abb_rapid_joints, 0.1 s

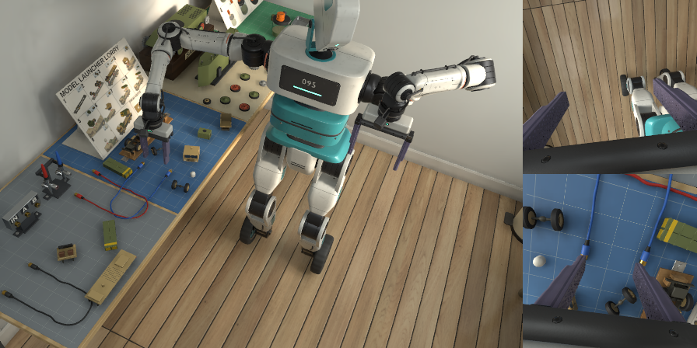R joints 74 83 -88 104 -96 77 16, 386 -460 859, 0 0 -100, 9 -100 0, 72. L joints -12 130 40 111 135 -94 42, 339 281 1184, 0 0 -100, 0 -100 0, 128. Torso joints 380. Base. Camera 1437 310 2191, -64 -22 -74, -41 91 9
T_ROB_R: MoveAbsJ [74.0,82.8,-88.4,103.5,-95.6,76.5,16.2], vmax, fine, tool0;
T_ROB_R: g_MoveTo 71.9;
T_ROB_L: MoveAbsJ [-11.8,130.1,40.3,111.4,135.0,-94.3,42.0], vmax, fine, tool0;
T_ROB_L: g_MoveTo 128.0;
Set_torso [379.9];
Set_base [0.0,0.0,0.0];

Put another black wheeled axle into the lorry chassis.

T_ROB_R: MoveAbsJ [79.8,76.5,-94.0,105.2,-95.8,77.0,22.7], vmax, fine, tool0;
T_ROB_L: MoveAbsJ [-11.7,130.2,40.4,111.0,135.3,-94.7,41.9], vmax, fine, tool0;
Set_torso [376.6];
Set_base [0.1,0.0,0.0];
